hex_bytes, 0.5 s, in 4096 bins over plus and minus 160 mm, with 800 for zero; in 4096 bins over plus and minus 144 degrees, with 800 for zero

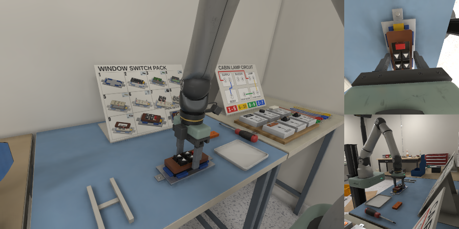R 64 309 447, 0 100 0, 56 0 -83, 65. Camera 346, 2 36 93, 100 -6 0

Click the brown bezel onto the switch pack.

7FF80764E800800800694
